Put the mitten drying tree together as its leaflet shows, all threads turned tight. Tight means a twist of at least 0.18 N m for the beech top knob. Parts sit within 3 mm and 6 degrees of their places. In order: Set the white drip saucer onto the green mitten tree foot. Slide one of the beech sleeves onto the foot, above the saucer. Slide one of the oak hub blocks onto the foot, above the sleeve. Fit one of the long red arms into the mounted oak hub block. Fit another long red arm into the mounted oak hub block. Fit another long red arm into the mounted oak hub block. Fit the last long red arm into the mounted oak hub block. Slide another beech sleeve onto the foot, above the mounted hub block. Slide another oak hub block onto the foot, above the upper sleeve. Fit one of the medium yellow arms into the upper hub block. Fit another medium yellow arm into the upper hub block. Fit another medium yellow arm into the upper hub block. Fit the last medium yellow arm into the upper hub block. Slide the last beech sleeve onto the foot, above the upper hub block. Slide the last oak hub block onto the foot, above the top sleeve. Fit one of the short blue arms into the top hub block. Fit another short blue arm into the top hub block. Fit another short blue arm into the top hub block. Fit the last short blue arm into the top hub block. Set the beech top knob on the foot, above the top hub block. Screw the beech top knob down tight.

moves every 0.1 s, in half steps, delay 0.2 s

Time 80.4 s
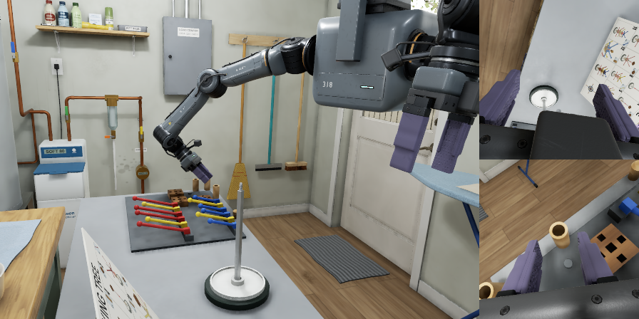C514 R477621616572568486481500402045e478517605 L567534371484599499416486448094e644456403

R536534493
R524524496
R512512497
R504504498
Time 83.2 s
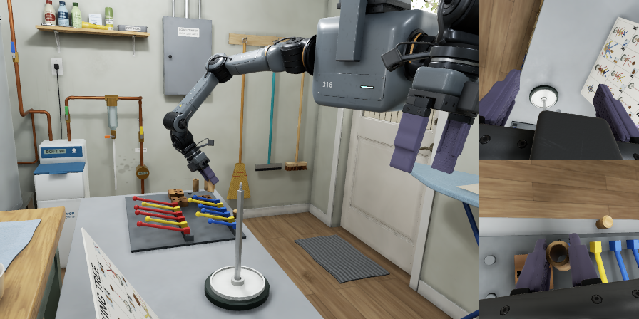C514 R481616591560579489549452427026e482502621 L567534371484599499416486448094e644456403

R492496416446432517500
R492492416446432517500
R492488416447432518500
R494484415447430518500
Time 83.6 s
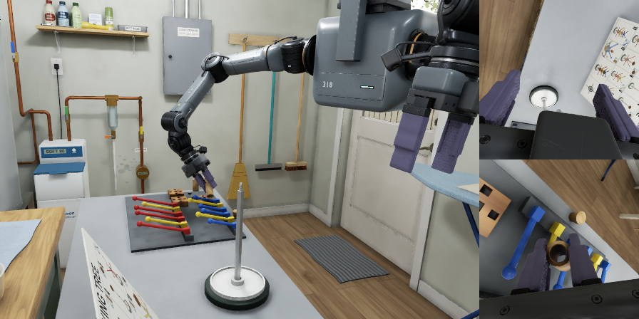C514 R479614570556582486582443494026e479502615 L567534371484599499416486448094e644456403

R498482414448428520500e484492472
R500480413449430522500e485488474
R501476415449432524500e486488478
R501472417449432524500
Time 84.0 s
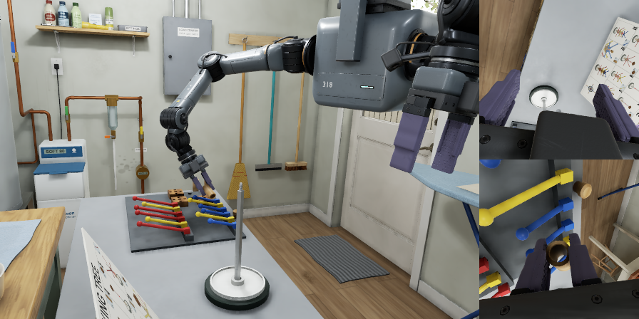C514 R479610551551584482575466557026e476501609 L567534371484599499416486448094e644456403

R502470414449430524500
R507468414452428525500
R510464417453430527500
R511460419451430528500
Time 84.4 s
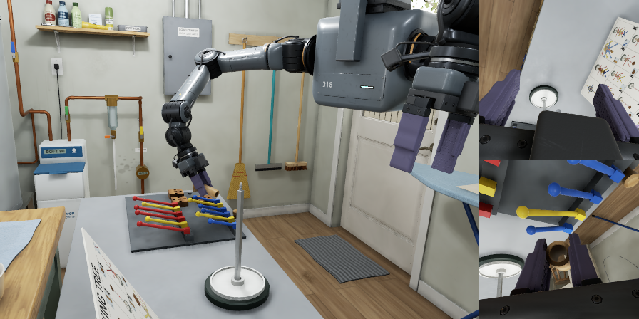C514 R480604534547586478541502591026e473498604 L567534371484599499416486448094e644456403

R513458418452430529500e490480476
R515454419452430529500
R519452422454430530500
R522450425455432532500
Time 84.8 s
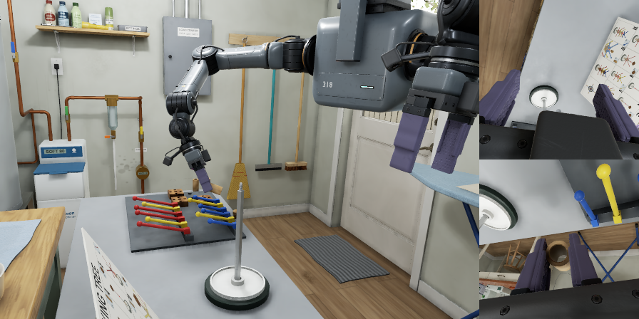C514 R483595516542586470485539591026e471495599 L567534371484599499416486448094e644456403

R522446425455432532500
R525444431457432536500
R527446436459436535500e493472479
R518466462475460522500
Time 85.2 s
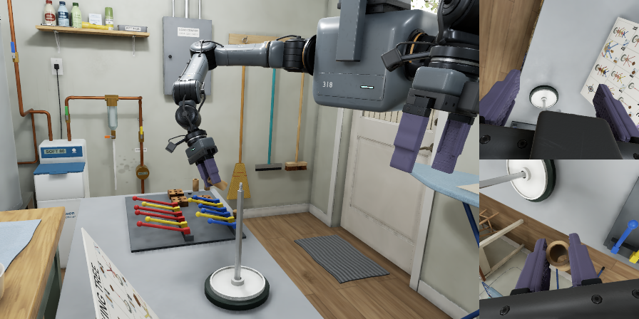C514 R488583500538584462433553552026e469491594 L567534371484599499416486448094e644456403

R505488487491488508500
hold
hold
R513474475483472516500
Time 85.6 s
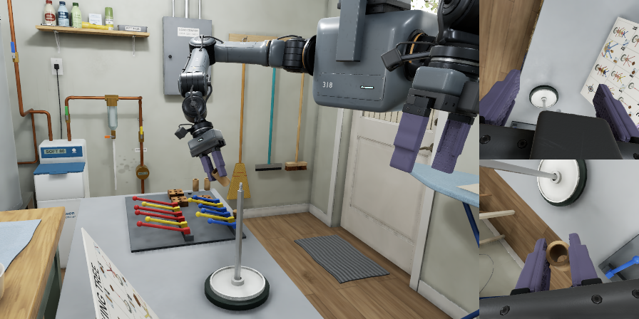C514 R490579495536584458420550533026e469488592 L567534371484599499416486448094e644456403

R530446448467442534500
R537434439459434541500
R538436442454436539500
R538438447451440534500
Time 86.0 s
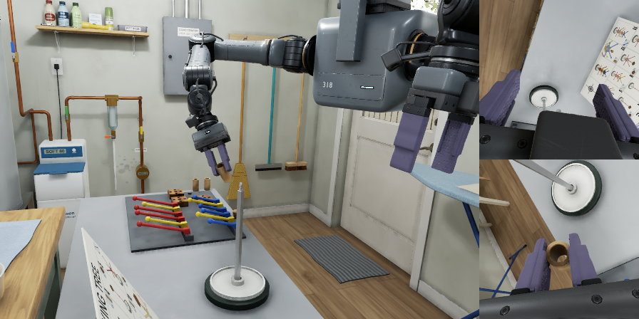C514 R495569486534582453406535493026e468484589 L567534371484599499416486447094e644456403

R537442454453446527500
R530452463462460518500e500492500
R520466476472472510500
R510482487485486504500
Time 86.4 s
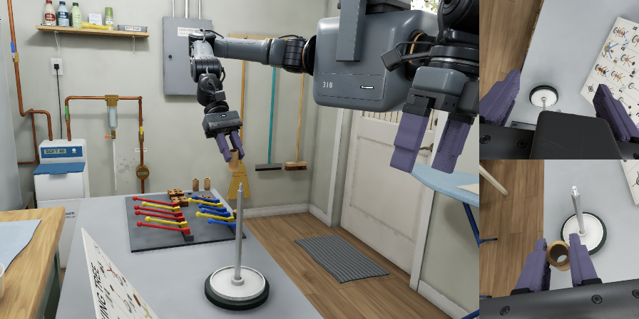C514 R503557476538572441414505450026e468482588 L567534371484599499416486448094e644456403

hold
R500500500500500500500
hold
R500500496
R502500480
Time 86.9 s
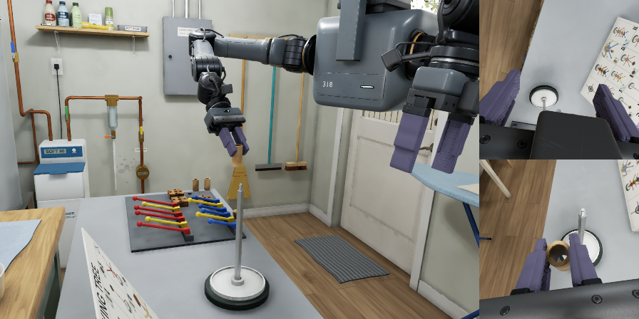C514 R504555474541568439417500444026e468483588 L567534371484599499416486448094e644456403

R504502459
R508502433
R510504417
R509506415
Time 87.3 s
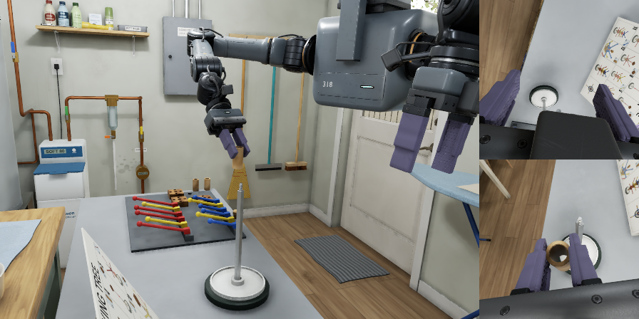C514 R505555465541568439417500444026e467483579 L567534371484599499416486447094e644456403

R508510427
R504518455e505502450
R502526480e502506475
R500526496e501514491
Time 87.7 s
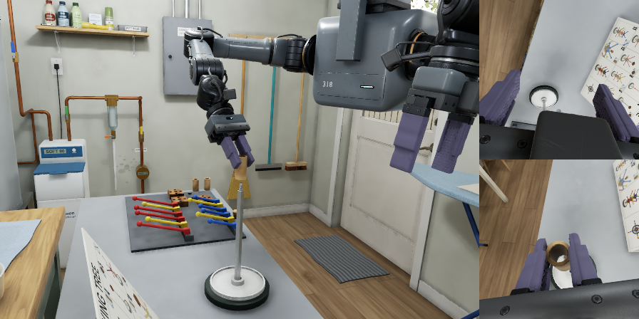C514 R507558450541568440417500444026e468484563 L567534371484599499416486448094e644456403

R500524500
R498520501
R500518500
R500512500
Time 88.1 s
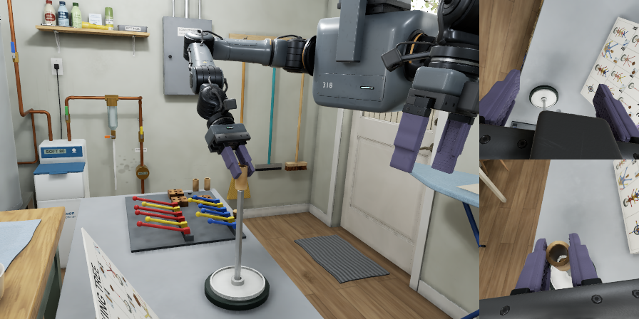C514 R507563449541568439417500444026e468487562 L567534371484599499416486448094e644456403

hold
hold
hold
R501518502
R500538500
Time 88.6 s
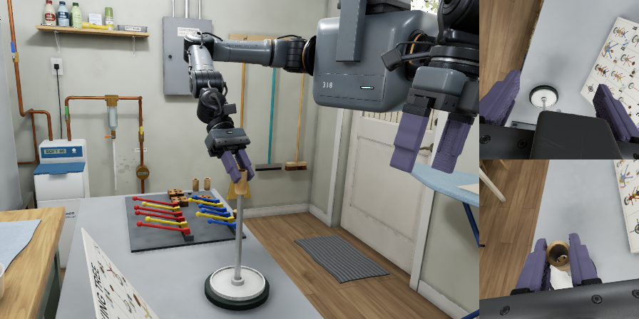C514 R507565449541568439417500444026e468488561 L567534371484599499416486448094e644456403

R500560500
R500574500
R502584499
R500588500
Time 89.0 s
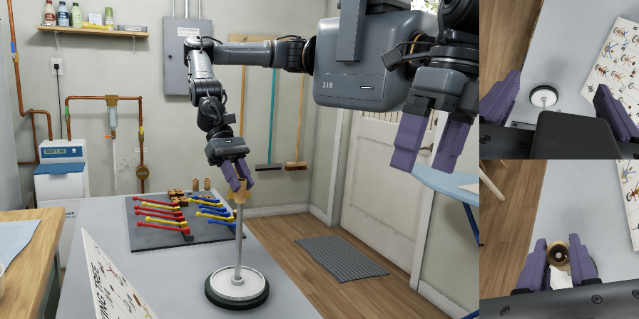C514 R507575450541569440417500444026e468495559 L567534371484599499416486448094e644456403

R500590500
R500590500
R500592500e517548473
R498590501e519546474
